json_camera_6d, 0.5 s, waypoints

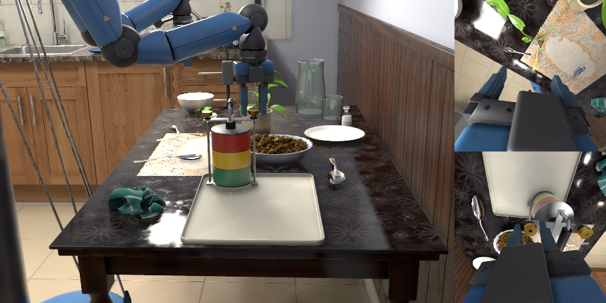R 66 -105 1415, 2 96 29, -98 8 -18, 38. L -148 -310 1915, 3 96 29, 32 27 -91, 94. Base. Camera 525, -3 -96 -29
{"right": {"position": [0.066, -0.105, 1.415], "rotation": [0.196, 0.284, -0.939, -0.980, 0.080, -0.180], "gripper": 0.038}, "left": {"position": [-0.148, -0.310, 1.915], "rotation": [0.947, -0.120, 0.299, 0.321, 0.270, -0.908], "gripper": 0.094}, "base": [0.000, 0.000, 0.000]}

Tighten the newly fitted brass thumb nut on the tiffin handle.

{"right": {"position": [0.066, -0.105, 1.415], "rotation": [0.982, 0.025, -0.185, -0.185, 0.293, -0.938], "gripper": 0.038}, "left": {"position": [-0.148, -0.310, 1.915], "rotation": [0.947, -0.121, 0.299, 0.321, 0.270, -0.908], "gripper": 0.094}, "base": [0.000, 0.000, 0.000]}
